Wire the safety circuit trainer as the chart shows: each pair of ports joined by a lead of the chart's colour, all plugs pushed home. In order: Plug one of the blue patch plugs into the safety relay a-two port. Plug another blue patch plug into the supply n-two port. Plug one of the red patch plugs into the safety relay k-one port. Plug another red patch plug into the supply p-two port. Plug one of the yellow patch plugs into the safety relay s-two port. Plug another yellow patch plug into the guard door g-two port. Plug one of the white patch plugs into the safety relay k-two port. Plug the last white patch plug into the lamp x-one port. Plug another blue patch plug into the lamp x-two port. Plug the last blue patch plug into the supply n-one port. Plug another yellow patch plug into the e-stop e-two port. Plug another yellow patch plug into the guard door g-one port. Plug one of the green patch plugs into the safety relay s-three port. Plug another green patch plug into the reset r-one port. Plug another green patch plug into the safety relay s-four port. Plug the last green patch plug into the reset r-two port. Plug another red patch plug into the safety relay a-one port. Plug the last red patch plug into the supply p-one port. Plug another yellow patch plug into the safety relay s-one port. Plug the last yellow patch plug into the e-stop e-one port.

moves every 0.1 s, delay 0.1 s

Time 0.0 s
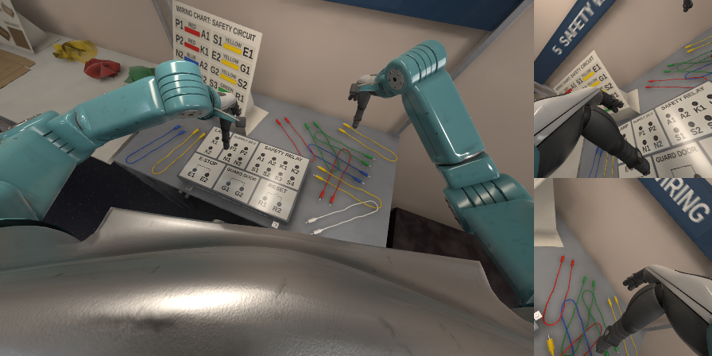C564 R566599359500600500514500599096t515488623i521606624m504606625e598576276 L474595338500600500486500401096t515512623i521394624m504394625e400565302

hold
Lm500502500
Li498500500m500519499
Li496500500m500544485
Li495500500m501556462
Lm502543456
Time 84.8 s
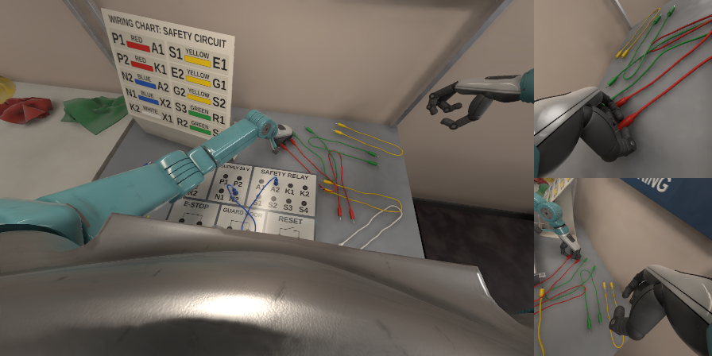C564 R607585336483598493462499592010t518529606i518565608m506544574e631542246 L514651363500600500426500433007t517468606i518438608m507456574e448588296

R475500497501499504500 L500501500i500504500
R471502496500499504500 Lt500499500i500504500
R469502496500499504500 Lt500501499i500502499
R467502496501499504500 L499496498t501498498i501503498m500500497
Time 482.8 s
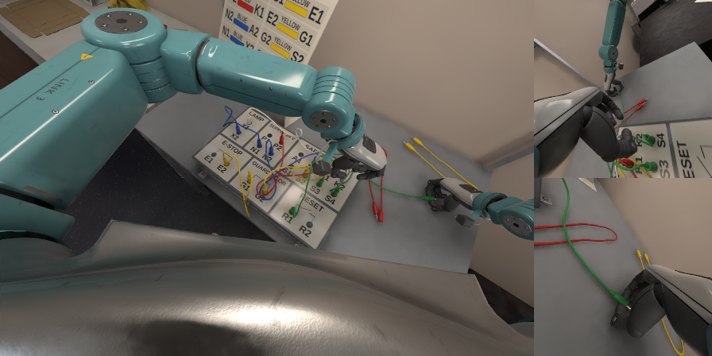C564 R627633298500600500509500600002t518534606i518559608m507543574e631547213 L548592298501600497400501509012t517472606i517434608m506456574e453537318

R497496499t500501498i500497498m500500498 L505495501498501500500
R495492499500500501500t501505497i501496497m500500497 L505495501498500500500
R493489499500500504500m500500497 L505494501497500500500
R490487500499500509500t501507498i501494498m500500497 L506493502497501500500
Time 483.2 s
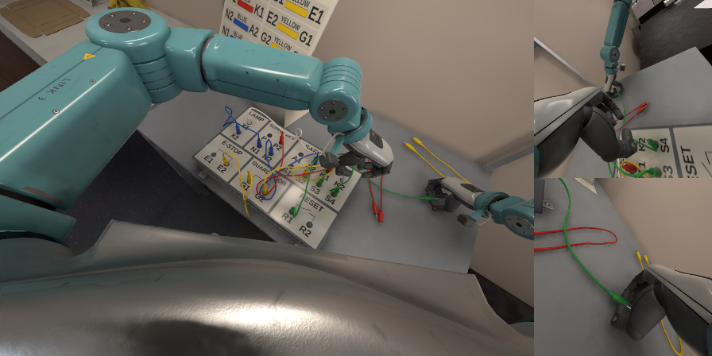C564 R626631298498600500509500600001t518534605i519558607m507544572e631546212 L550590299501600494400502510012t517472606i517434608m506456574e455537318

R485485500498501513500m500500497 L508493502497501501500
R482483499497501516500m500500497e499500495 L509493502497500501500
R480483498497501518500i501493497m500500497e498504494 L509492502497500501500
R479483498497502519500t500507497m500500497e498504495 L508492502497501500500
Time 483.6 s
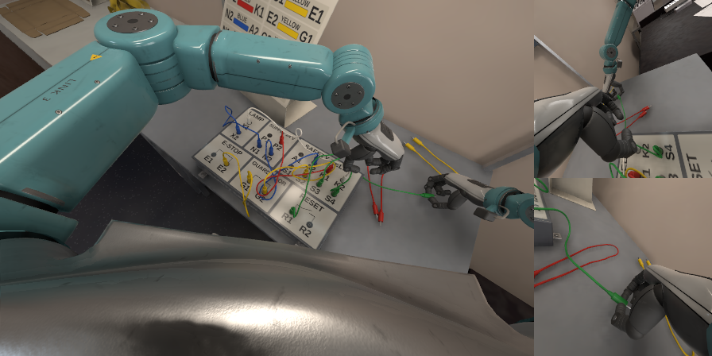C564 R619625298482598497509504599001t518535606i519557608m507544569e631544210 L553587299500599490401501511012t517472606i517434608m506456574e458537317

R479484499497502518500m500500497e498505495 L508492502497501500500
R478484499498502518500e498506497 L508492502497500500500
R478485499498502518500t501507497m500500497e498506497 L509492502497500501500
R478485498497503518500 L509493502497501501500
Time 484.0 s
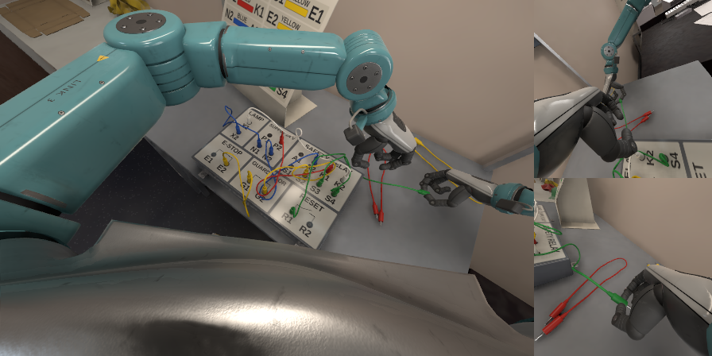C564 R608616297453588495510511599001t517535606i518557608m507544565e630546208 L557583300499599485401501511012t517472606i517434608m506456574e461536316

R478485498497503518500 L509493502497501501500
R478485498498503518500m500501499 L509493501497501500500
R478486498498504518500 L509493501497500500500
R478486498498504518500 L509493502497500500500
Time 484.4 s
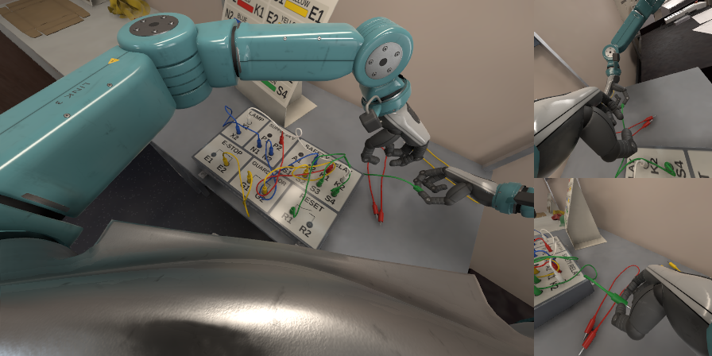C564 R598610296432573494511518598001t518535606i518557608m507544563e629549206 L561580300498598480401501513012t517472606i517434608m506456574e466536315

R478486498498504518500 L509494502497501501500
R478486498497505518500 L509494502496501501500
R478486498497505518500 L509494501e511496495
R477486498498505517500 L508495500497500500500e509492496
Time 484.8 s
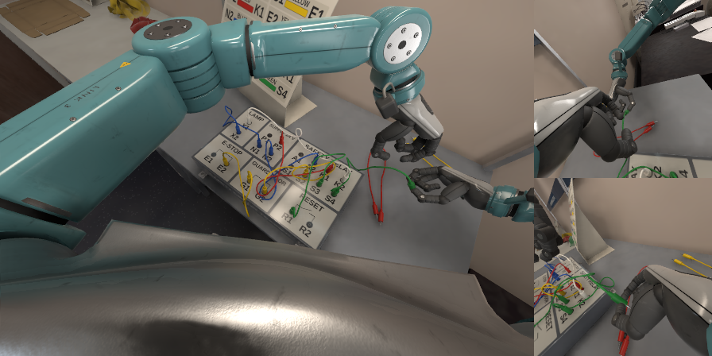C564 R589604295417555497512524596001t518535606i518557608m507545563e627553204 L564578301497597476401500514012t517472606i517434608m506456574e471537313

R477486498498505517500 L506496501e507492497
R477486498498506518500 L505498501498500500500e506495497
R477486498498506517500 L504499501
R477487498498506517500 L504499500499500500500
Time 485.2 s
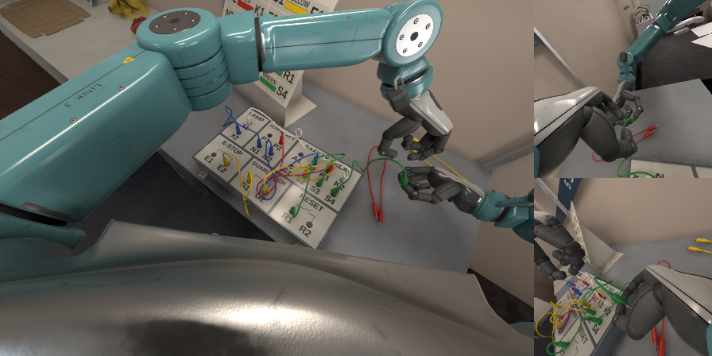C564 R577596295404529503513531594001t518535606i518557608m507545563e624558200 L567577301497596472401501514012t517472606i517434608m506456574e474534311

R478486498498506517500e491511490 L504499499
R479486498499506516500e491510489 L504499500499501501500
R483490498499505513500 L504499501
R488494499499504509500 L504499500499500500500
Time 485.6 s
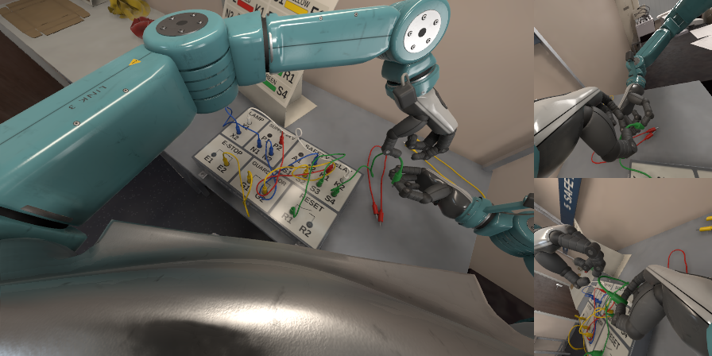C564 R568589294401506511513536592001t518535606i518557608m507545563e621562196 L569576301496596471401500515012t517472606i517434608m506456574e476534310

R493497499
R497499500500501502500 L501500500499500500500
hold
hold
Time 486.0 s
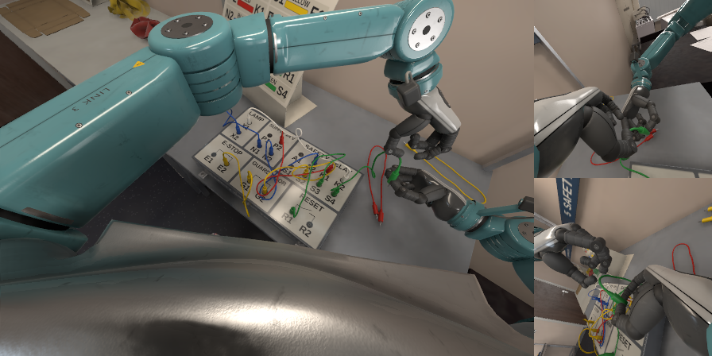C564 R565588294401500514513538592001t518535606i518557608m507545563e619565194 L570576301496595470401500515012t517472606i517434608m506456574e478534309

L500501500
hold
hold
hold
L500502499500497500500
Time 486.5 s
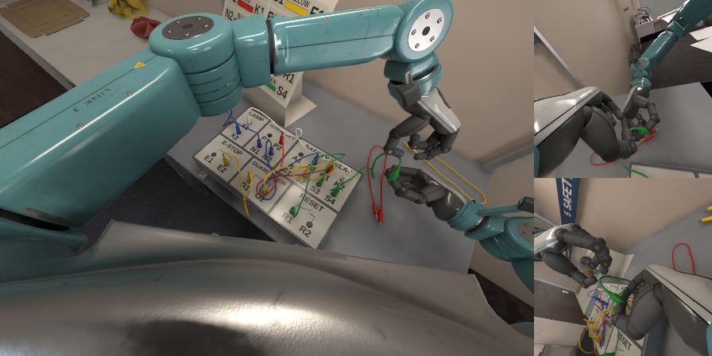C564 R565588294401500514513538592001t518535606i518557608m507545563e618565194 L570576301496595469401500515012t517472606i517434608m506456574e478534309

L499504498500494500500
L498505498500492500500
L498505497500491499500
L498505497500491499500
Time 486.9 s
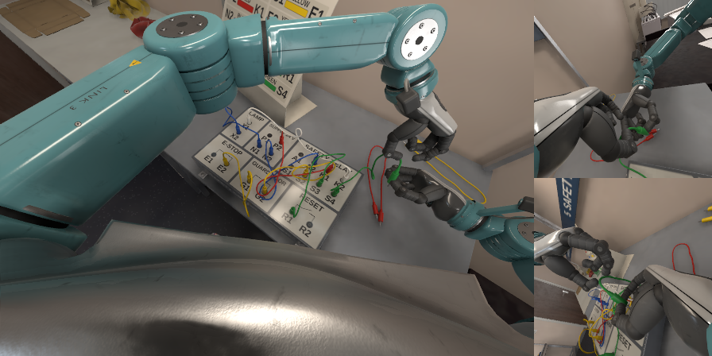C564 R565588294401500514513538592001t518535606i518557608m507545563e618565194 L569577300498595469400500507012t517472606i517434608m506456574e476534310

L498505496499491500500
L497505496499491500500
L497505496500491500500
L497506496500493500500
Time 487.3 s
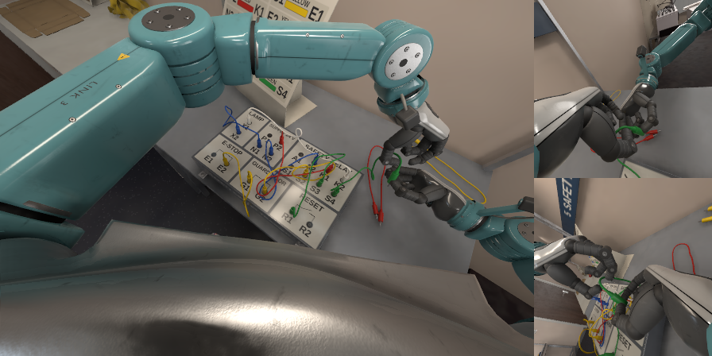C564 R565588294401500514513538592001t518535606i518557608m507545563e618565194 L569579299503595469400501494012t517472606i517434608m506456574e471533313

L497506496500495499500
L498507496
L498507496500499500500e498508501
L499505497
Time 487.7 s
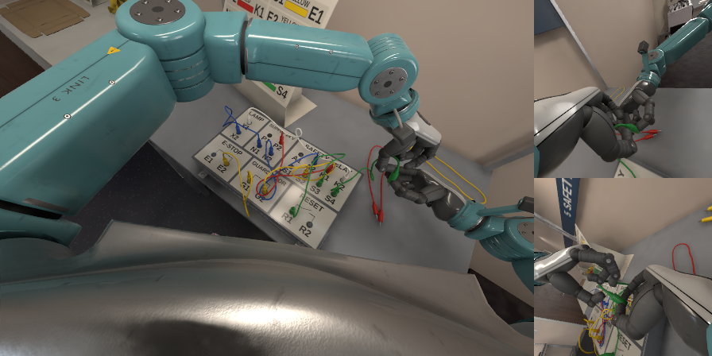C564 R565588294401500514513538592001t518535606i518557608m507545563e618565194 L568582297506595469401502486012t517472606i517434608m506456574e469532314

L500502499
hold
hold
hold
Lm499500501
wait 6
Lm501500500
hold
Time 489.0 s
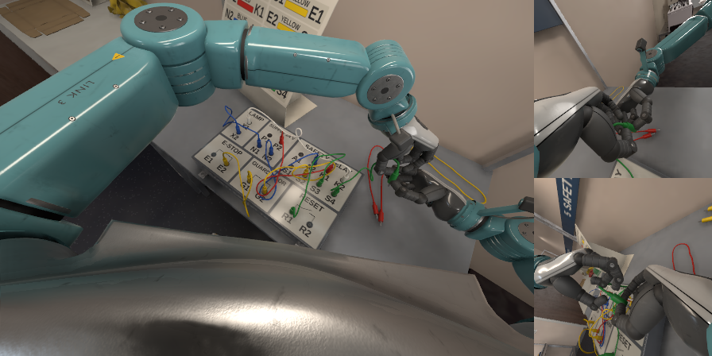C564 R565588294401500514513538592001t517535606i518557608m507545563e618565194 L567583296506595469401501485011t517471606i517434608m506456574e468534314

hold
hold
Rt502506498i501493496
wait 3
Lm499500500
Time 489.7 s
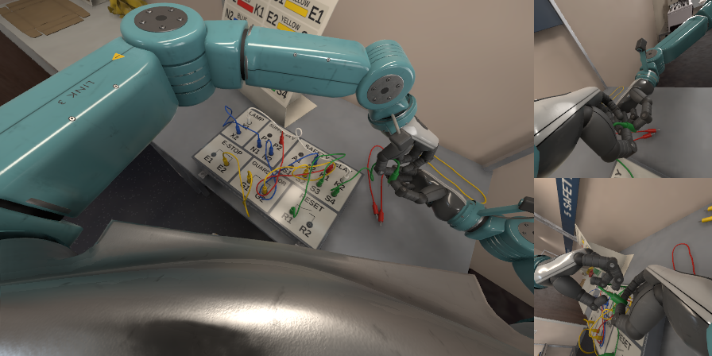C564 R565588294401500514513538592001t518534606i518557608m507545563e618565194 L567583296506595469401501485011t517471606i517434608m507456574e468534314

Lt500498500i500503500
Lt500495500i501505500
Li501505500
Li501506499
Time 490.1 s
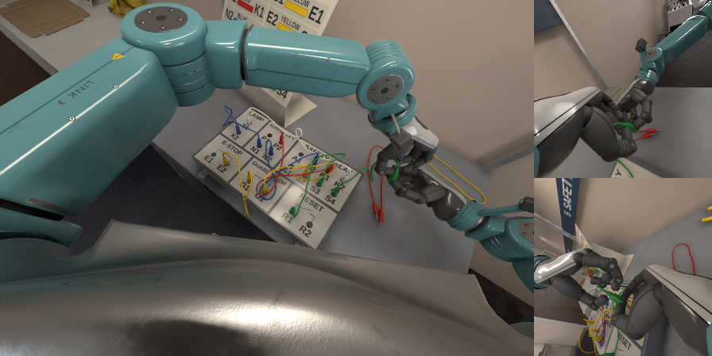C564 R565588294401500514513538592001t518534606i518557608m507545563e618565194 L567583296506595469401501485009t517470606i518436608m506457574e468534314

Li500506500
Lt500499500i500505500
Lt500498500i500505500
Lt500497500i501506499
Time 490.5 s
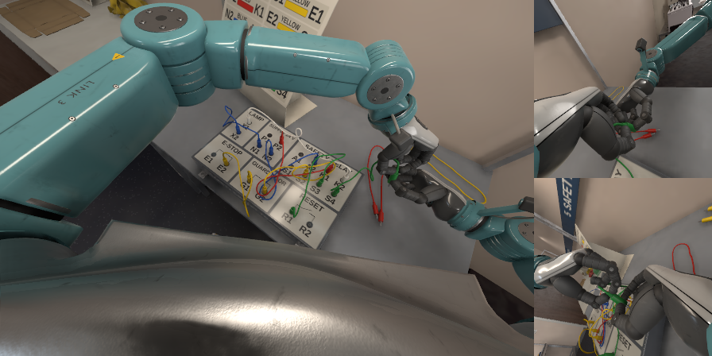C564 R565588294401500514513538592001t518534606i518557608m507545563e618565194 L567583296506595469401501485002t517466606i518442608m506457574e468534314

Lt500497500i500501499
Lt500499499i500503499
Lt501496498i501505498m501500498
Lt501496497i501506497m501500497
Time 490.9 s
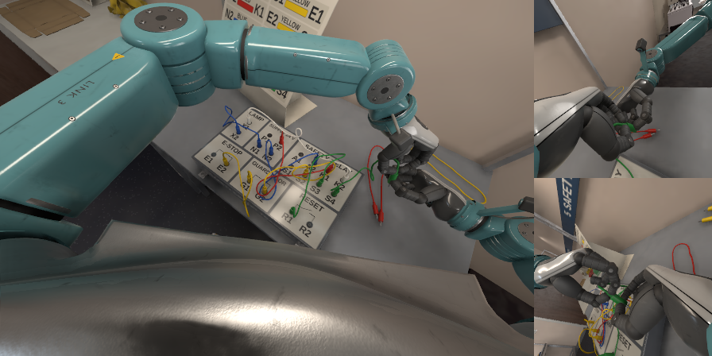C564 R565588294401500514513538592001t518534606i518557608m507545563e618565194 L567583296506595469401501485000t517464607i519445608m506457574e468534314

Li501506497m500500497
Lt500494497m500500497
Li501507496m500500497
Lt501493497m500500497
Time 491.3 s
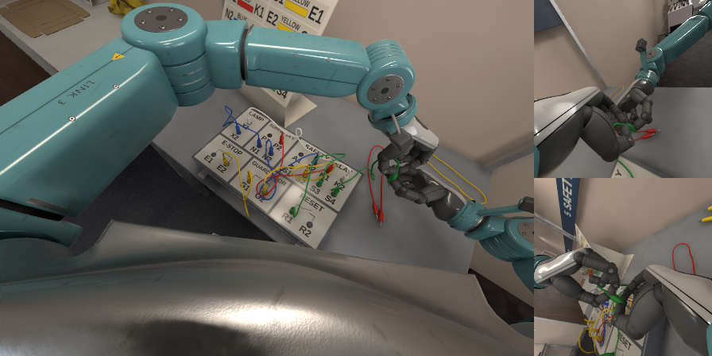C564 R565588294401500514513538592001t518534607i518557608m507545563e618565194 L567583296506595469401501485000t518464606i519446608m506456571e469534314

Li502508496m500500497
Rt501506497i501495497 Lt501492496m500500497
Rt500502499i500498499 Lt501491496i502509495m500500497
Rt500499500i500501500
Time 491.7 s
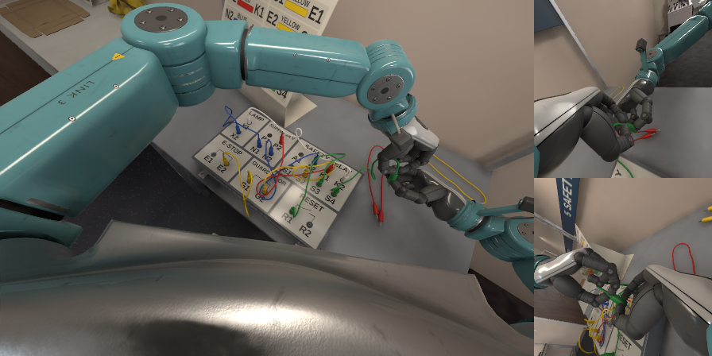C564 R565588294401500514513538592001t518534607i519557608m507545563e618565194 L567583296506595469401501485000t518464606i520446608m506456568e468534314

Rt500499500 Lt501490495i500510494m500500497
Rt501498500i500502500
Rt501497501i500502500
Rt500495501i499506500m500500501 Lm500499498
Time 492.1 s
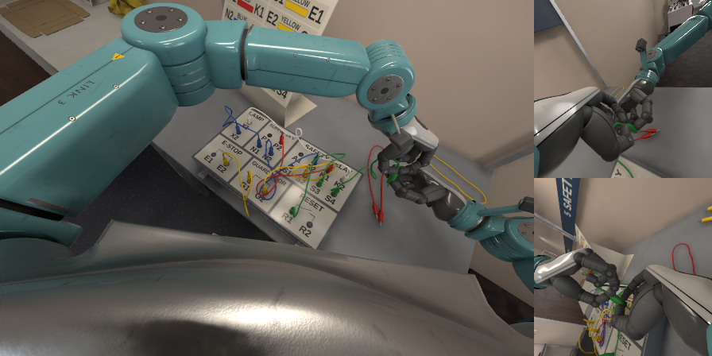C564 R565588294401500514513538592004t518532607i518558608m507545563e618565194 L567583296506595469401501485000t518464606i520446608m506456565e468534314

Rt499498500m500499505
Rm500498507
Rm500498508
R501500500t500501499m499500506
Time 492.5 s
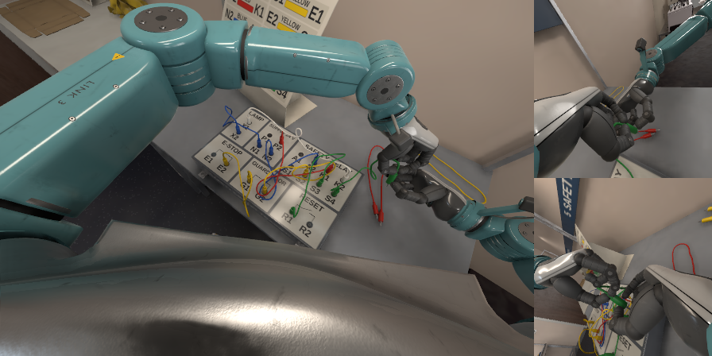C564 R565588294401500514513538592009t518529607i518564608m507543567e618565194 L567583296506595469401501485000t518464606i520446609m506455563e468534314

R505500499m499501504
R511500498m500501503
R518502497500498498500
R522503497500495497500
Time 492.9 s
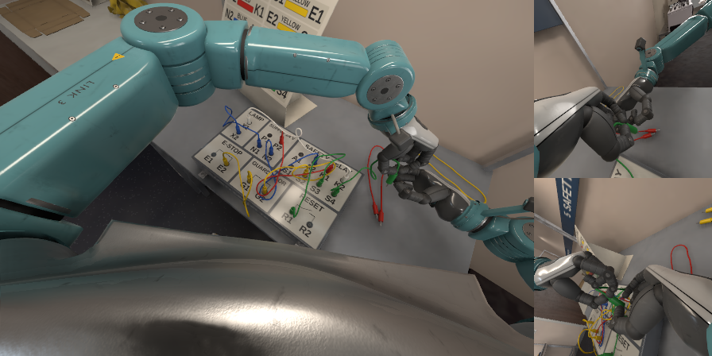C564 R567588294401500514513538592009t518530606i517565608m506543573e618565194 L567583296506595469401501485000t518464606i520446609m506455563e468534314

R518504498501491494500 L495500497501504500500
R511504499502488490500 L488499493503508500500
R507504499503485488500 L480499490505513500500
R507505499503485489500e516485523 L476499488506516500500
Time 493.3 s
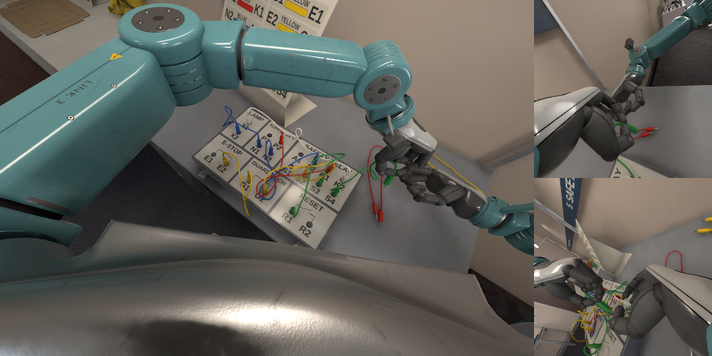C564 R575589292400509503506535593009t518530606i517565608m507543574e621563197 L565583295504596471400502491000t518464606i520446609m506455563e467534314

R507505500503485489500e514487523 L475501486506517500500
R506506499503485488500e512488522 L474502485506517500500
R505506499504485488500e511487521 L474503486506518499500
R505506500505485489500 L474503486506518499500
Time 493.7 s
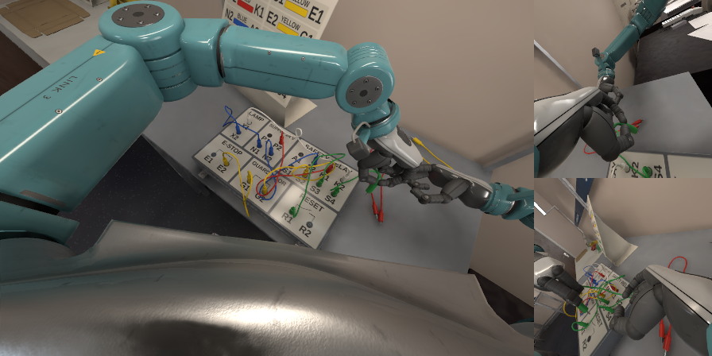C564 R578592291405526481490531594009t518530606i517565608m507543574e626558207 L554584290499598480401502515000t518464606i520446609m506455563e460534317

R505506500505485489500 L475505486505517499500
R504507499506486489500 L475507486505517498500
R503507499506486489500 L475509486505517498500
R503507500507485490500 L476511486505518497500
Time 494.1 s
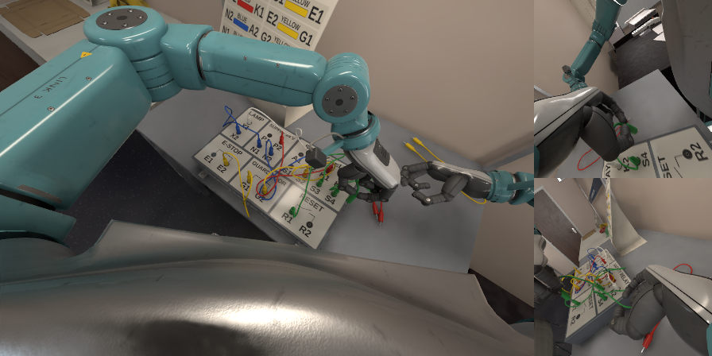C564 R580596290417543465474527593009t518530606i517565608m507543574e630554215 L543586284498599489409502540000t518464606i520446609m506455563e454536318

R503508500507486490500 L477513487505518497500
R502508500508486490500 L478516488505517497500e488508501
R502508499508486490500 L481519489505517496500e490509500
R502508500508486490500 L484522491504517496500
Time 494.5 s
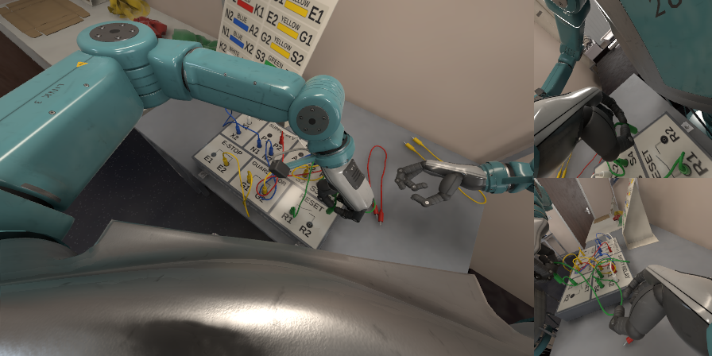C564 R582600289433558454458522588009t518530606i517565608m507543574e630555221 L533591279500600497422502563000t518464606i520446609m506455563e448540319

R501508500509486491500 L489522494503515497500
R501508499510486491500 L493520496503512497500
R501508499510486491500 L497517498502507498500
R501508499510486492500 L499513499
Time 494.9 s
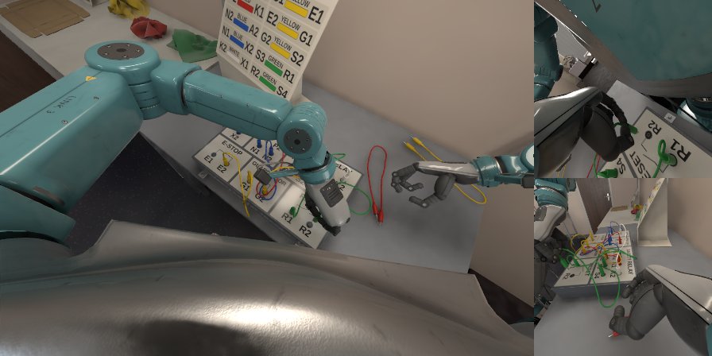C564 R584604289452573451444518581009t518530606i517565608m507543574e629558224 L528600276506600502438502578000t518464606i520446609m506455563e446546318

R501508500511486492500 L500508500
R500509499511487493500
R500508499511487493500
R500509499512486494500
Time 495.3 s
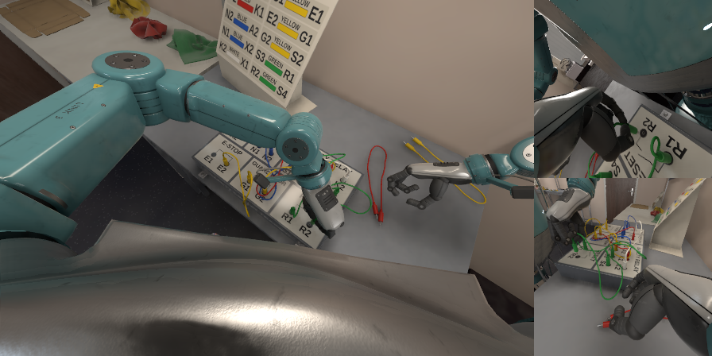C564 R585608289471585455430513570009t518530606i517565608m507543574e629559226 L528604276507600502440502580000t518464606i520446609m506455563e446549317

R500508500513486494500
R500509499513487495500
R500509499513487495500
R499509499513487496500
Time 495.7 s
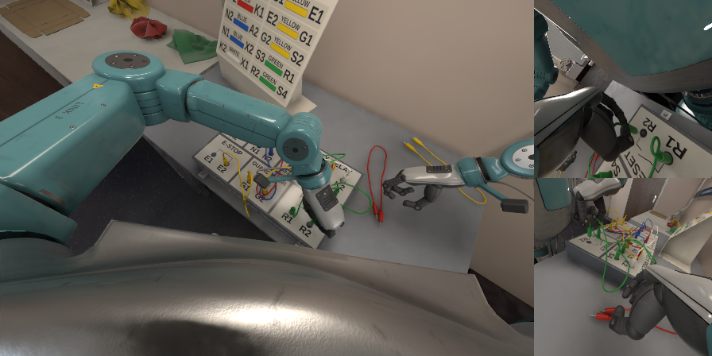C564 R585612289486593466419509558009t518530606i517565608m507543574e629559225 L528604276507600502440502580000t518464606i520446609m506455563e446549317

R499509499513488496500
R500509499513488497500
R500509499514487498500
R499509499514487498500
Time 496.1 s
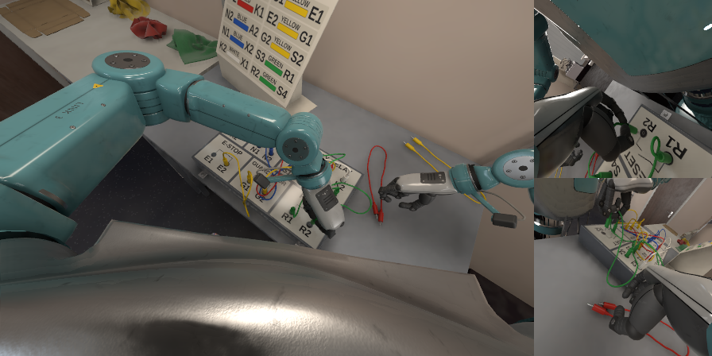C564 R586616290497599485409504541009t518530606i517565608m507543574e629559222 L528604276507600502440502580000t518464606i520446609m506455563e446549318

R499511499510491498500
R499513499505496499500
R500510500502499500500
hold
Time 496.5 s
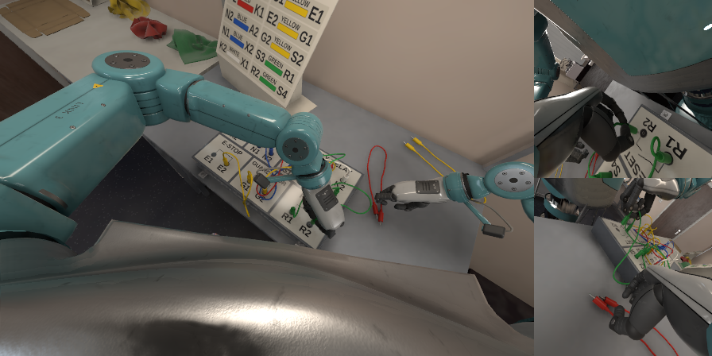C564 R585621290500600500404500529009t518530606i517565608m507543574e628560219 L528604276507600502440502580000t518464606i520446609m506455563e446549318

R500501500
hold
hold
L499502500498500502500
L499503501497500503500
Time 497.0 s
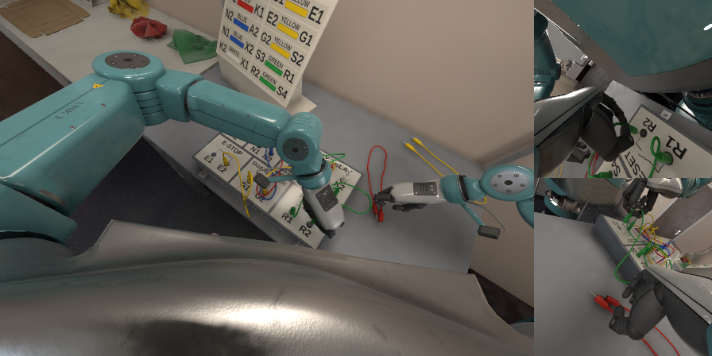C564 R585622290500600500404500529009t518530606i517565608m507543574e628560219 L528604276507600503440502580000t518464606i520446609m506455563e446549318

L499504501497500504500
L499504501497501504500
L500504500
L500504500
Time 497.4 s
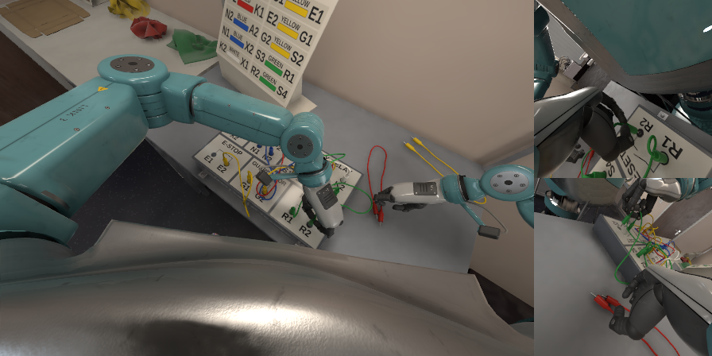C564 R585622290500600500404500529009t518530606i517565608m507543574e628560219 L527606276501600498440502580000t518464606i520446609m506455563e447550317

L500505500
L500505500
hold
hold
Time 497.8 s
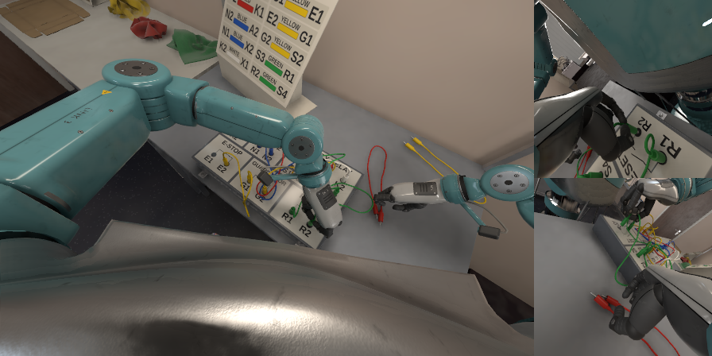C564 R585622290500600500404500529009t518530606i517565608m507543574e628560219 L527608276501600497440503580000t518464606i520446609m506455563e447551317

L500501500
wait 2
L500502500
L500503500
L500503500
L500503500
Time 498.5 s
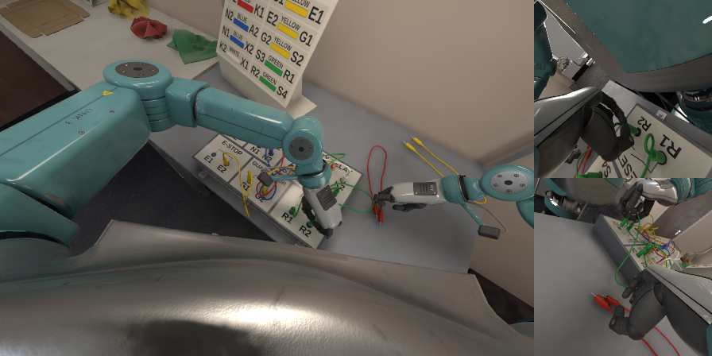C564 R585622290500600500404500529009t518530606i517565608m507543574e628560219 L528608276501600498440503580000t518464606i520446608m506455563e447552317

hold
L499503500
hold
hold
